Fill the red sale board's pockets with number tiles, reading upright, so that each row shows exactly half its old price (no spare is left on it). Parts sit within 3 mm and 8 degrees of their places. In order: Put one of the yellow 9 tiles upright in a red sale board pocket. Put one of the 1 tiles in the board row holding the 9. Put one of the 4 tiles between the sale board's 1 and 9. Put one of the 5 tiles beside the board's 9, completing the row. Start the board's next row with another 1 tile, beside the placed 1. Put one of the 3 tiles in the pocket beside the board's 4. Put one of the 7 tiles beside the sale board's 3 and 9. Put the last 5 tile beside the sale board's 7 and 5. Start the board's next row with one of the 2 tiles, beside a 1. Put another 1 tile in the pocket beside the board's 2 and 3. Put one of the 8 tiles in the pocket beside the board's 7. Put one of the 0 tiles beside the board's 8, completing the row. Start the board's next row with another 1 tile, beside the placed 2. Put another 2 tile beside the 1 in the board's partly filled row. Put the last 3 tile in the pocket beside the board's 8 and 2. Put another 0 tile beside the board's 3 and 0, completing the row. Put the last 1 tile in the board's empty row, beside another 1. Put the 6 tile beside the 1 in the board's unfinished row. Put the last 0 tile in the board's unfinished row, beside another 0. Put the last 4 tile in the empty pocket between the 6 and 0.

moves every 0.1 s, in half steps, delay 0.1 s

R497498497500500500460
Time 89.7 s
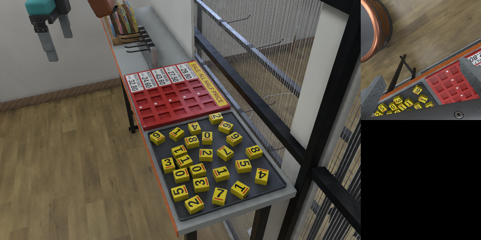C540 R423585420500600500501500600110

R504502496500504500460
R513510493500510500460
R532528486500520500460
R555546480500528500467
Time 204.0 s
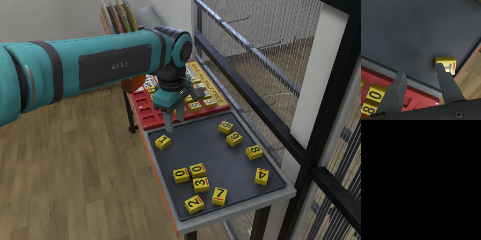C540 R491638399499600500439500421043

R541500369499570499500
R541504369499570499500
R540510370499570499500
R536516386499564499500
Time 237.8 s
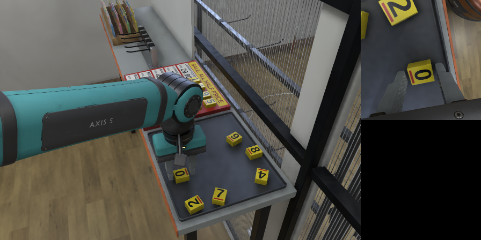C540 R493648369500600500404500473043

hold
R499498499500502500460
R499498499500502500460
R499498499500500500462
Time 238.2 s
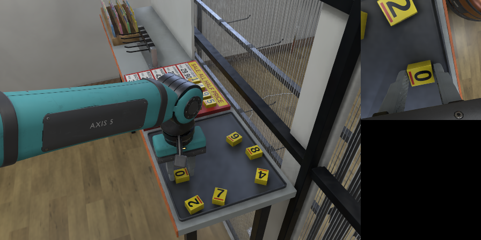C540 R493648369500600499403500474033

hold
hold
hold
R499478499
R499460499
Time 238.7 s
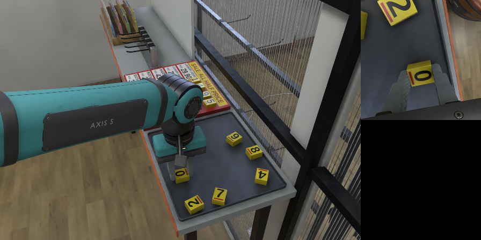C540 R493648369500600499404500473033

R497446500501504499500
R496446504501512499500
R491458516500532500500
R485472530500552500500
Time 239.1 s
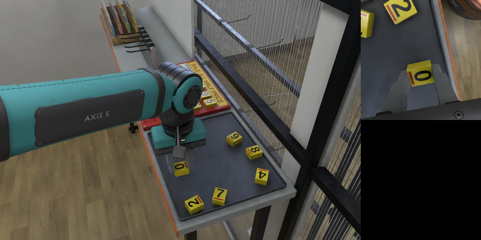C540 R493639370500600500403500478033

R481486540500568500500
R480494544500574500500
R479496546500576500500
R477498547500576500500
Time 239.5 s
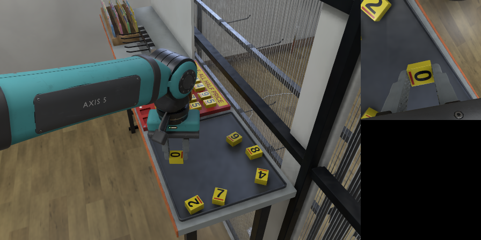C540 R490637377500600499402500519033

R477498547501576499500
R479498546501574499500
R479496546503574500500
R479498546501574501500
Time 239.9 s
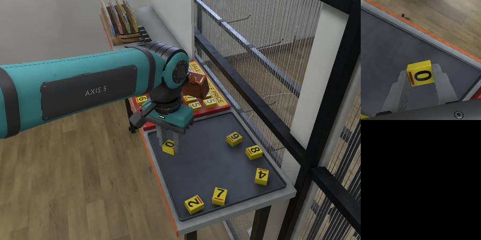C540 R486637385500600500421500561033

R479498546500576500500
R476498546500576500500
R477496545500576500500
R477496547501576499500
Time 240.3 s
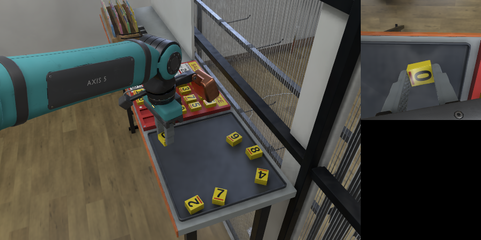C540 R482637394500600500457500590033

R479498546500576500500
R477498547500574500500
R479498546500574500500
R479496546500576500500
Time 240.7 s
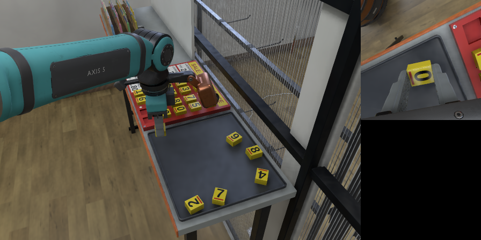C540 R478637402500600500503500600033

R479498546500576500500
R479498546500576500500
R479496546500576500500
R479498546500576500500
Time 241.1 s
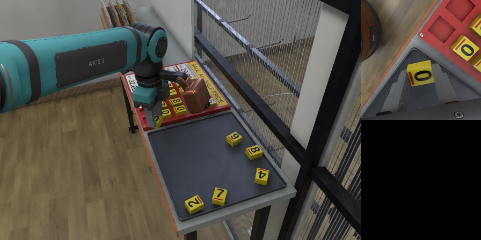C540 R475637411500600500548500588033

R479502546501576501500
R479506546501574501500
R480516542501572501500
R483526536500566500500
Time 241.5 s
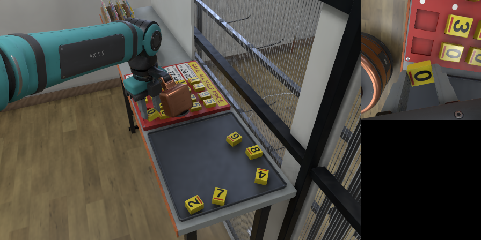C540 R471638419500600500583500556033

R487530523500548500500
R493528510500526500500
R496518502500510500500
hold
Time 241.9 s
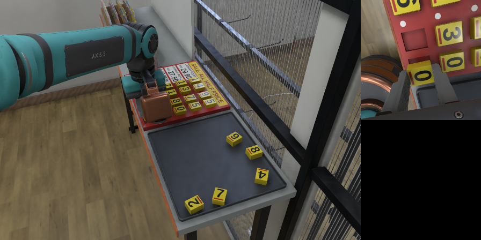C540 R469644423500600500595500532033

hold
R499498499
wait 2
R497500500
R497504500500502500500
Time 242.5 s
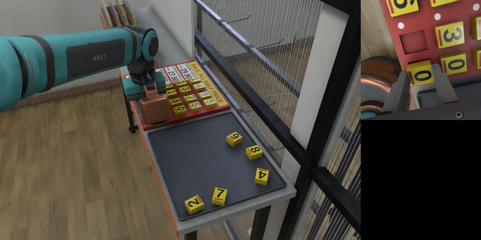C540 R469644424500600500595500532033

R497506500
R499508499
R499508499
R499506499
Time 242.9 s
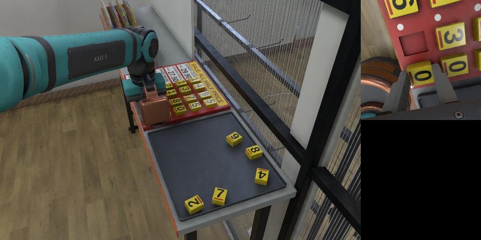C540 R469646424500600500595500531033

R499502499
hold
hold
R499500499500500500510
R499500499500500500505
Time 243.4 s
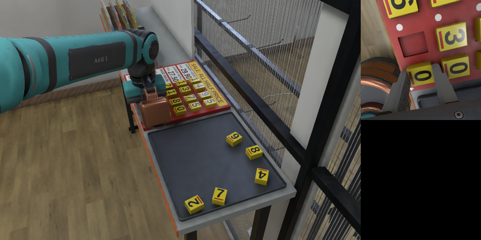C540 R469647424500600500595500531033

hold
hold
R497488497
R497472497
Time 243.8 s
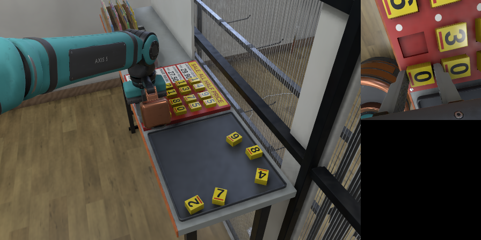C540 R469647424500600500595500531038

R504460493
R515456484500504500500
R539462468500510500500
R566472444500518500500
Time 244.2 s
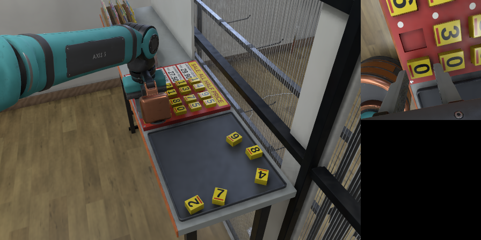C540 R471641422500600500596500530038

R587482425500524500500
R599490415500526500500
R602494412501528499500
R606498410500528497500
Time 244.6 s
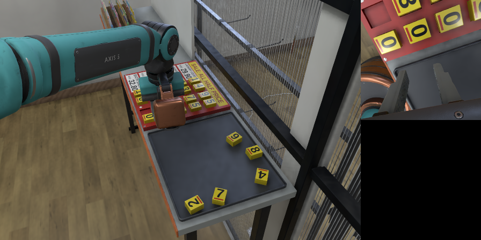C540 R487638410499600500599501516038

R606498410499528499500
R606498410499526499500
R605498412499526499500
R603498411499526499500
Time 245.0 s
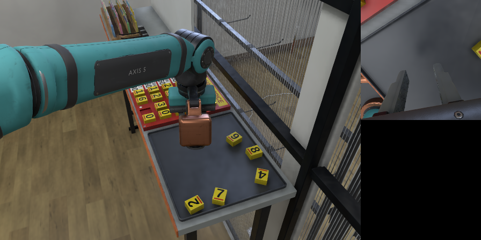C540 R506638395500600500600500499038

R603500411499526499500
R606502410499526499500
R605506412499526499500
R603512413499528499500
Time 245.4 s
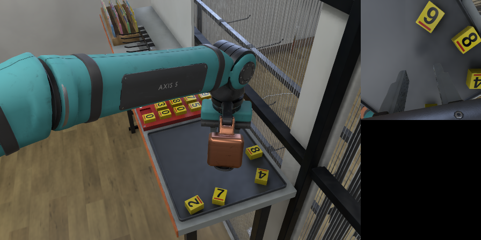C540 R525639380500600500599500483038

R588516424499526499500
R568518443500520497500
R540512463500512497500
R518506481
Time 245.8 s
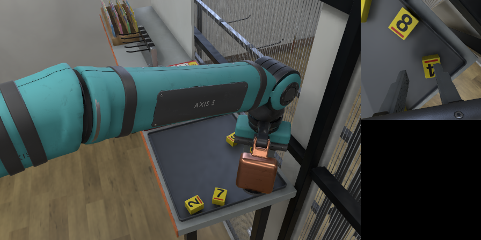C540 R540642368500600500595500469038

hold
R499498499500502500500
hold
hold
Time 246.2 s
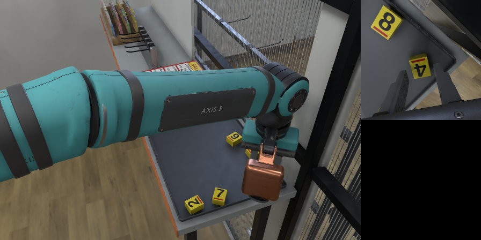C540 R542643366500600500594500467038

R499498499
R499506499
R499518499
R497526500
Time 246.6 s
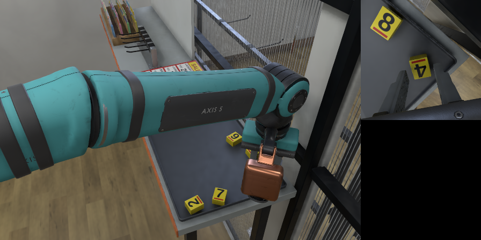C540 R542644366500600500594500467038

R497526500
R497518500
hold
hold
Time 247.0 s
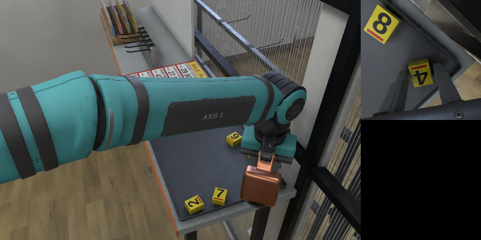C540 R542648367500600500594500467038

hold
R499496499500500500462
hold
hold
hold
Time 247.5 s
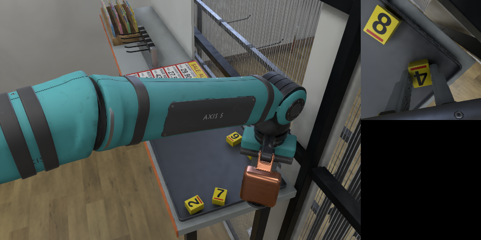C540 R542648367500600500594500467027

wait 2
R499478499
R499458499500498500500
R493444502500496500500
R483446509500488500500
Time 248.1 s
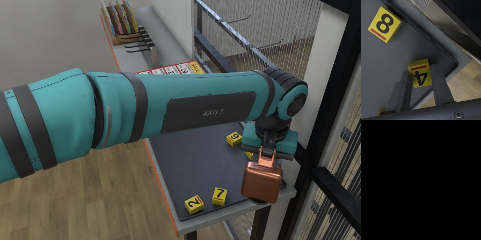C540 R541643367500600500595500468027

R461458532500468500500
R438472554500446500500
R417486573500430500500
R408492581501424499500
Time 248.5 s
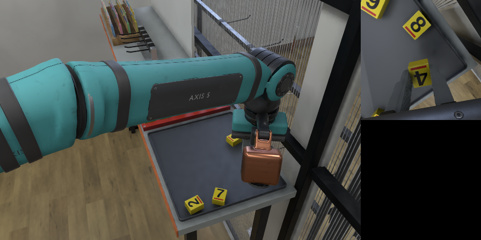C540 R532637375500600499600500495027

R405496584503422500500
R404496585501422501500
R404498585501422501500
R404498585500422500500
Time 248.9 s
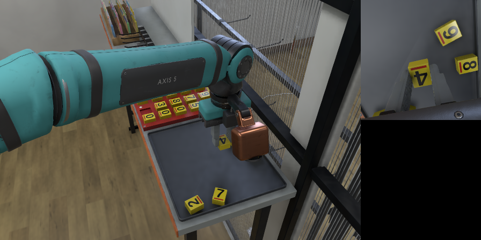C540 R515637390500600500591500542027

R404498585501422501500
R404496585501422501500
R404496585501422501500
R402496584501422501500
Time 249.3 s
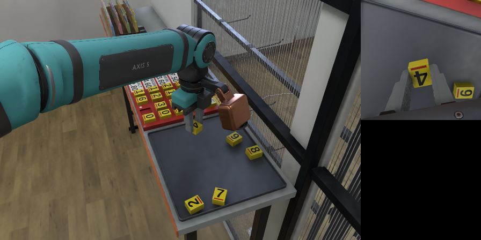C540 R498637405500600499560500580027

R404498585501422501500
R404498585501422501500
R405502586503422500500
R405506584503422500500
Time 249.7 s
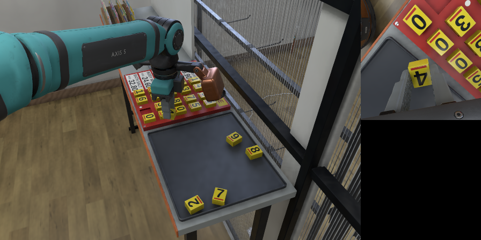C540 R481637420500600499515501599027

R412516576501426501500
R424526566501432501500
R449532545501452501500
R472530523501472501500
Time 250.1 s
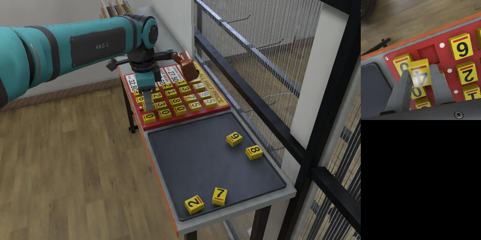C540 R467642432500600500473500596027

R492518506
hold
hold
hold
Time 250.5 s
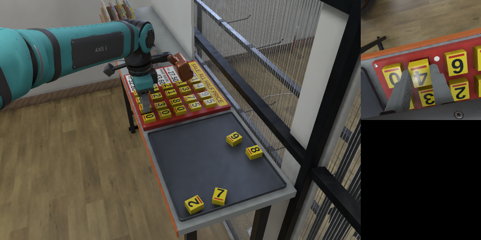C540 R466644433499600500469500595027

R497500500
R497504500
R497508500
R499510499
R499510499
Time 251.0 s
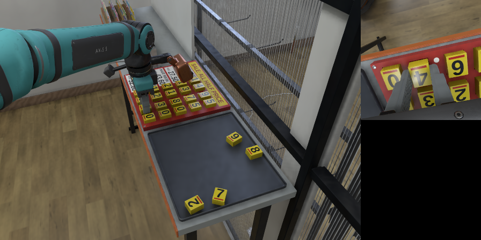C540 R466646434499600500469500595027

R499508499
R499504499
hold
hold
R499500499500500500510
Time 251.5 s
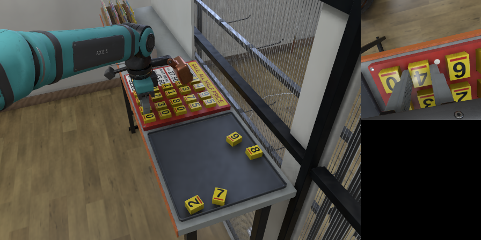C540 R466647434500600500469500595027

R499500499500500500505
hold
hold
R499488499
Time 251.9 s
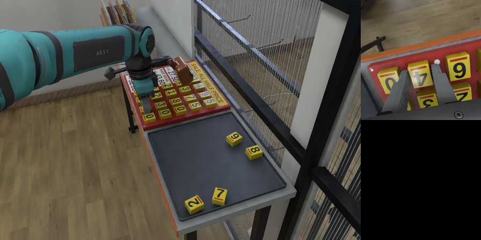C540 R466647434500600500469500595032

R499472499
R501454493500500500534
R502440483
R510432460
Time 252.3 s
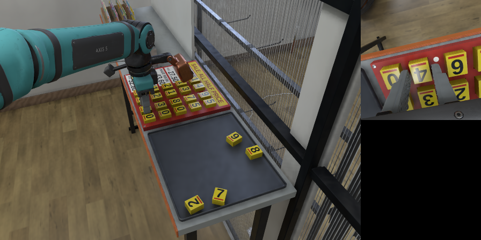C540 R466643433499600500469500595052

R519428430
R528432403
R533442386
R532454387
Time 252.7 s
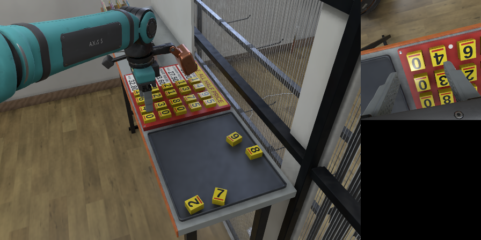C540 R470631421499600500469500595066

R531466394
R524476416
R517484439
R509492464
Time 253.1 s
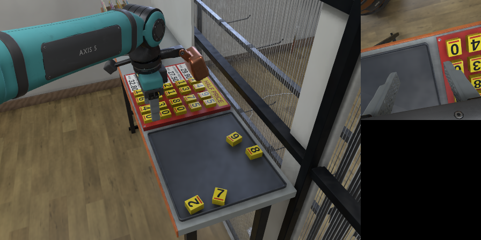C540 R476625404499600500469499595066

R504496481
hold
hold
hold
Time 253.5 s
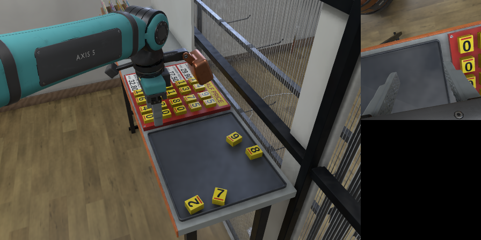C540 R477625400499600500469500595066

hold
hold
hold
hold
